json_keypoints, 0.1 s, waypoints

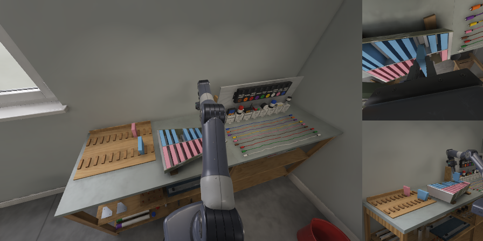R 609 -200 216, -38 0 -93, 1 -100 0, 18. Base. Camera 24 131 760, 73 -20 -65, -26 -97 0
{"arm": {"points": [654.1, -199.6, 327.7, 608.9, -180.7, 216.5, 609.3, -218.8, 216.4]}, "base": [0.0, 0.0, 0.000]}

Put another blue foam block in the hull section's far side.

{"arm": {"points": [654.4, -199.6, 275.2, 609.4, -182.0, 163.9, 610.1, -218.2, 163.8]}, "base": [0.0, -0.6, 0.000]}
